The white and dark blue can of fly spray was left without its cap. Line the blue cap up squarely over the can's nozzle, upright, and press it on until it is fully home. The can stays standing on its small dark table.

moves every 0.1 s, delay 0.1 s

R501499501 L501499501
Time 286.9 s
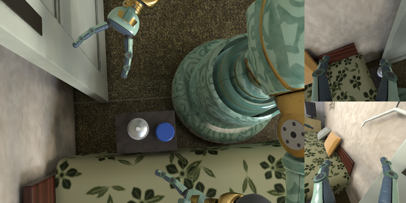C584 R481632285448509415418469547083t500451596i500549597e509673365 L505639223413550503520530593083t500550596i500451597e578657189

R504506498501502498500
R508517493502504495500
R512529487503506493500
R516538483504508490500
R519543482504509489500
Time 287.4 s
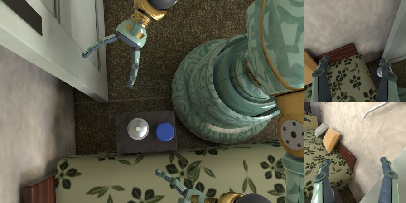C584 R485641281443516419419473552083t500450596i500549597e510677362 L505639223413550503520530593083t500550596i500451597e578657189

R520544482504510489500
R520544483505510489500
R521544483505509489500
R521545484504508489500e520523481
R521545484504509490500e522521483
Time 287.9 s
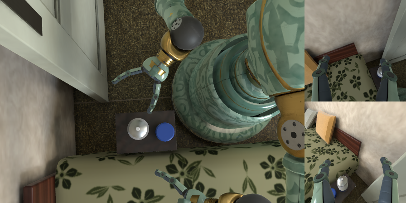C584 R495665272436535432424485563083t500450596i500549597e517691348 L505639223413550503520530593083t500550596i500451597e578657189

R521544485504509490500e524520484
R521544486504508490500e526519485
R521545486504508490500e527517487
R521545486504508490500e527514488
R520545487504508491500e526512489
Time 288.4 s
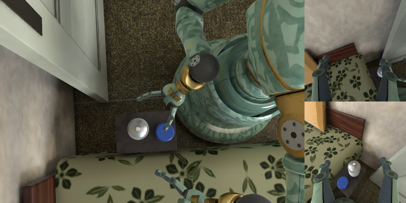C584 R506690264435552445433493574083t500450596i500549597e531702340 L505639223413550503520530593083t500550596i500451597e578656188

R520546488504508491500e525510490
R519546488504508491500e524509491
R518547489503507491500e522507491
R517548490503507491500e520506492
R515548491503507491500e518504491
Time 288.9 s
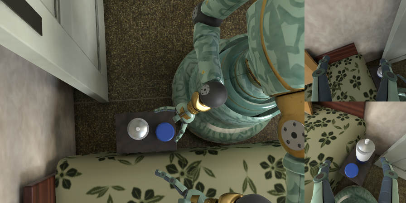C584 R516715257438566459443498582083t500450596i500549597e544707335 L505639223413550503520530593083t500550596i500451597e578656189

R510543494503506492500e514502491
R505536497503505494500e509501493
R502524499e504501495
R501510500500501499500e501500498
hold
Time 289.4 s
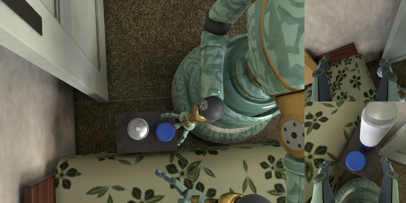C584 R519734255442574467451500587083t500450596i500549597e551709332 L505639223413550503520530593083t500550596i500451597e578656188

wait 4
R500498501
hold
hold
R501500500
R499509499
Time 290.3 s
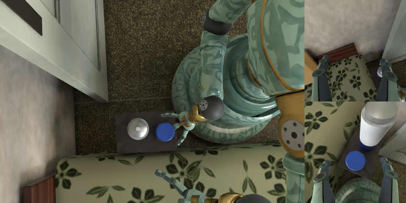C584 R519734255442575467451500587083t500450596i500549597e551708332 L505639223413550503520530593083t500550596i500451597e578656189

R496519498
R494528497
R494533497500500499500
R496529497e497499493
R497522498
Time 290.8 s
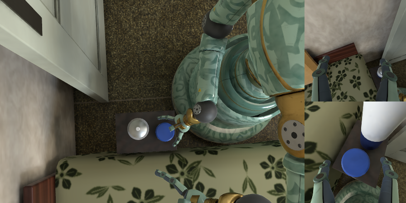C584 R517747253443575467451500587083t500450596i500549597e551708330 L505639223413550503520530593083t500550596i500451597e578656189

R497518499
R498516500e508500493
R499510500
hold
hold
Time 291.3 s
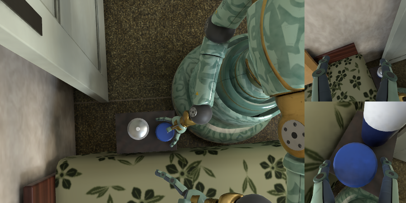C584 R516755253443575467451500587083t500450596i500549597e553708327 L505639223413550503520530593083t500550596i500451597e578656189

hold
Rt500505500i500495500
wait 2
Rt500504500i500496500
Rt500504500i500496500
Ri500496500
Rt500503500i500496500
Rt500503500i500496500
Ri500496500
Rt500502500i500496500
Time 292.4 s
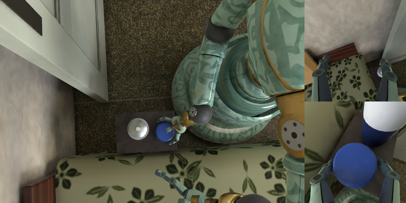C584 R516755253443575467451500587066t500461597i500538597e553708327 L505639223413550503520530593083t500550596i500451597e578656189

Rt500502500i500496500
Rt500503500i500496500
Rt500498500i500496500
Ri500496500
Rt500503500i500495500
Rt500510500i500488499
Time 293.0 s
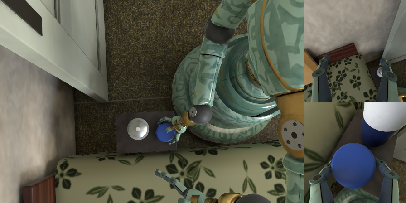C584 R516755253443575467451500587061t500461597i500533597e553708327 L505639223413550503520530593083t500550596i500451597e578656189

Rt500515500i500482498
Ri500481498
R501493501t500513499i500480497
R501483501i500480497
R501470500i500480497
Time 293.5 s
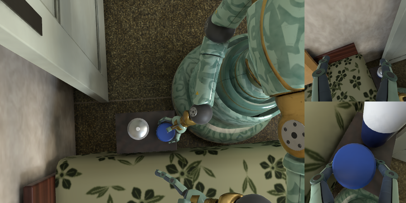C584 R516753253443575467451500587055t500466596i500531597e553708327 L505639223413550503520530593083t500550596i500451597e578656189

R501457500
R501448500e496500500
R501445501e493499496
R500444501e493498492
R500445501e494497487
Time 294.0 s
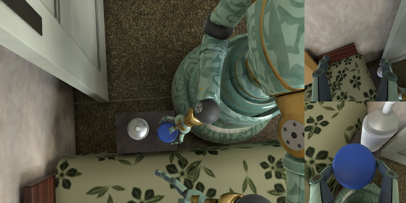C584 R516729253443575467451500587054t500466596i500531597e552708328 L505639223413550503520530593083t500550596i500451597e578656188

R501452501e494496485
R501463500e494496486
R501477500
R500490501
R500497501 L501499501
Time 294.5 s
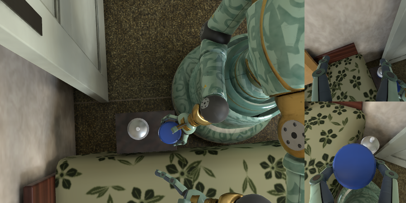C584 R516710253443575467451500587054t500466596i500531597e549707322 L505639223413550503520530593083t500550596i500451597e578656188

hold
hold
R489499502
R477499504
R466500505
R460501505e477494503
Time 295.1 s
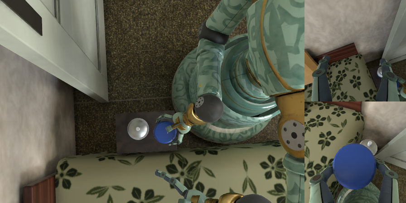C584 R511709253443575467451500587054t500466596i500531597e547706322 L505639223413550503520530593083t500550596i500451597e578656189

R462507505e479494505
R469513505e486496505
R482515503e494499504
R493513502e499500503
R499512501e501501503
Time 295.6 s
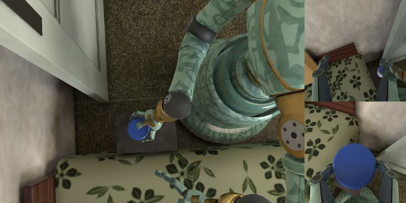C584 R494714255443575467451500587054t500466596i500531597e539704325 L505639223413550503520530593083t500550596i500451597e578657189

R501510501
R501506501
hold
hold
hold
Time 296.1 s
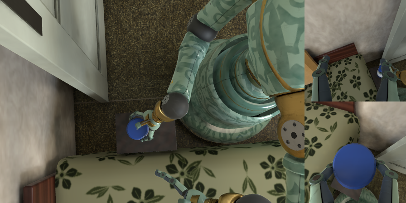C584 R494719255443575467451500587054t500466596i500531597e540705326 L505639223413550503520530593083t500550596i500451597e578656189

R501501501t500520498i500468491
R501503500t500532492i500455478
R501505500t500534490i500453475
R501507501t500536489i500453473
R500509501
R500512501i500453475
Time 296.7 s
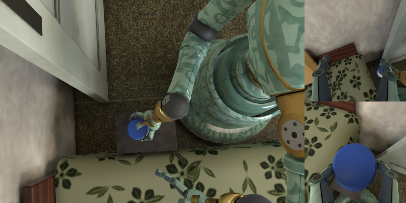C584 R494720255442574467451500587051t500468596i500530596e540705326 L505639223413550503520530593083t500550596i500451597e578657189

R500513501t500534489
R500513502
R500512502
R500511502
hold
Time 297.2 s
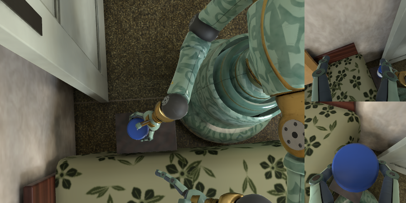C584 R494722255442574466450501587053t500468595i500532596e541705326 L505639223413550503520530593083t500550596i500451597e578657189

hold
R500506502t500528494i500460486
R501503502t500510499i500484499
R500501502t500499500i500500501
R501500502t500497500i500502501
R503497503t500496500i500504500
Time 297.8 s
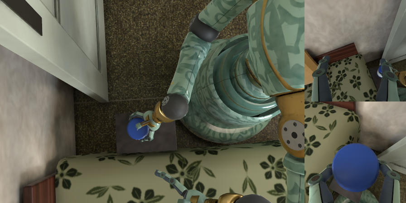C584 R494722255442575467451500587056t500466595i500533596e541705326 L505639223413550503520530593083t500550596i500451597e578657189

R506493504t500486500i500516500
R512485508t500483500i500516500e501501505
R519478511t500488501i500512500e503502506
R525472514t500496501i500503500e507502506
R528469516t500501501e508502504
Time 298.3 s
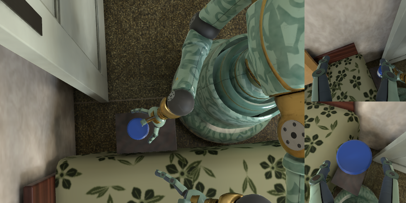C584 R498717258443575467451500587083t500449595i500550596e542706328 L505639223413550503520530593083t500550596i500451597e578656188

R524472515
R518479511t500501500i500499500
R510488506
hold
hold
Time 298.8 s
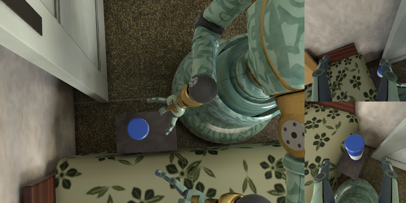C584 R509705264443575467451500587083t500450596i500549597e546707329 L505639223413550503520530593083t500550596i500451597e578656189

hold
hold
hold
hold
hold
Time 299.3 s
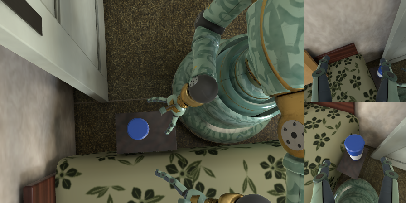C584 R509705264443575467451500587083t500450596i500549597e546707329 L505639223413550503520530593083t500550596i500451597e578656189

hold
hold
hold
hold
hold
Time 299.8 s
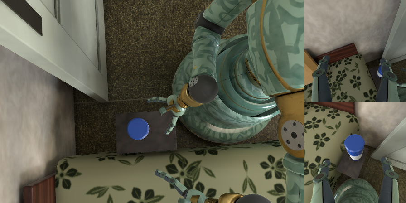C584 R509705264443575467451500587083t500450596i500549597e546707329 L505639223413550503520530593083t500550596i500451597e578656189

done
